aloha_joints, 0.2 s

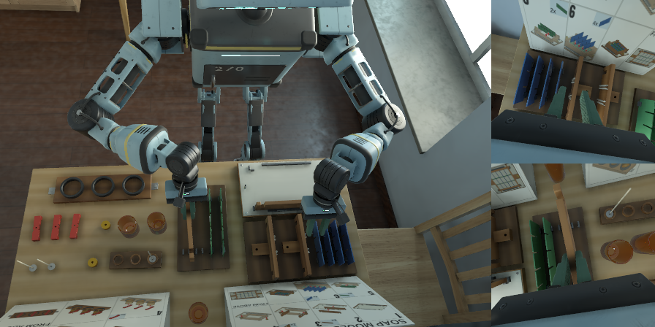R joints 87 42 -65 111 -128 90 58, 548 -196 911, 41 2 -91, 5 -100 0, 12. L joints 95 31 -65 92 -127 87 53, 630 168 943, 44 -2 -90, -1 -100 2, 28. Torso joints 424. Base. Camera 890 -170 1914, -44 14 -88, 10 99 11
[1.650, 0.546, -1.142, 1.603, -2.222, 1.523, 0.920, 0.26, 1.511, 0.738, -1.127, 1.946, -2.240, 1.563, 1.011, 0.11, 0.424, 0.000, 0.000, 0.000]

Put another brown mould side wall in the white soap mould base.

[1.650, 0.546, -1.141, 1.604, -2.222, 1.522, 0.920, 0.26, 1.542, 0.699, -1.129, 1.997, -2.188, 1.588, 0.934, 0.00, 0.424, 0.000, 0.000, 0.000]
